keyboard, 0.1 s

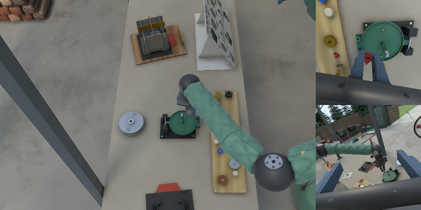R 334 923 1091, -74 7 -66, -66 12 75, 110. L 13 1318 818, 0 100 0, -95 0 31, 16. Camera 1484, -9 83 55, 99 10 0

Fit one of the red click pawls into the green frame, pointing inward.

L> a10 f4 s7 q5 x4
